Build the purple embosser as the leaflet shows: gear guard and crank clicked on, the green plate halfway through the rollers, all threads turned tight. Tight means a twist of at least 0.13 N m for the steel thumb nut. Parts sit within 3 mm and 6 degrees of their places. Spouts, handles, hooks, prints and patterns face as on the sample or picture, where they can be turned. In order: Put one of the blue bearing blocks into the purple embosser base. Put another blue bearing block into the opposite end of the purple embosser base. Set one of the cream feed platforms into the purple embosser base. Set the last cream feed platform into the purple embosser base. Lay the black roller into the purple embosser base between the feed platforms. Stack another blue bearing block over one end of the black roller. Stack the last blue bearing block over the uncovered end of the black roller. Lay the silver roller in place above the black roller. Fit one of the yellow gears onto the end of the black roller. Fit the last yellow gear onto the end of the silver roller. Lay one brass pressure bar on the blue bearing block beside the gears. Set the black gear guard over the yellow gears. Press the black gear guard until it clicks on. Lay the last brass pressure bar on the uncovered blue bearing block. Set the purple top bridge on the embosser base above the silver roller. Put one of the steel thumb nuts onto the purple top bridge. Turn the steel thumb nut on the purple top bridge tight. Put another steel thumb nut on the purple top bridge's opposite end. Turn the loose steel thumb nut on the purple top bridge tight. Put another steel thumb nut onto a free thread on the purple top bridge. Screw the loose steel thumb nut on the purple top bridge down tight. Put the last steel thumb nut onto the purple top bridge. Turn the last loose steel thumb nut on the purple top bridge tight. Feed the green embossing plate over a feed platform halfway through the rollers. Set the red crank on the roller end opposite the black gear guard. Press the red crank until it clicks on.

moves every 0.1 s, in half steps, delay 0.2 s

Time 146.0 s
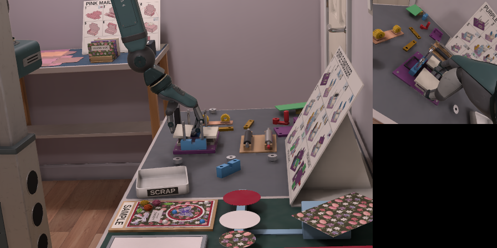C517 R485631665494600507599507488042t515516624i524574625m506574625e435492663

R496504502t502517498
R497504503500500497500
R499504501
hold
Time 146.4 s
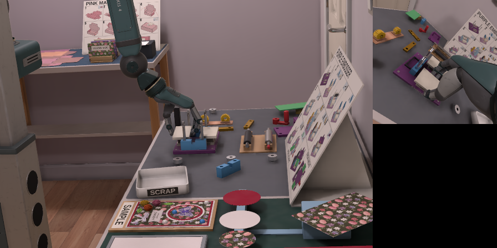C517 R484632666502600507599499488042t515516624i524574625m506574625e436494663

hold
Rt500513498i500494499m500494498
Rt500504500i500498500m500498500
Rt500499500i500501500m500501500
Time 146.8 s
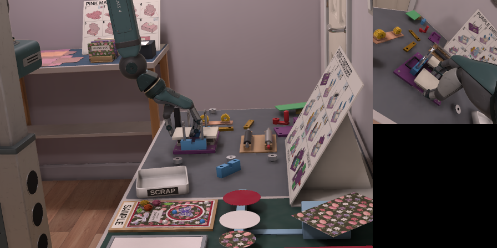C517 R484632666502600507599498488042t516516625i524574625m506573625e436494663

Rt500497500i500503500m500503500
Rt500495500i500505500m500505500
Rt500494500i500508500m500509500
Rt500497500i500506500m500506500
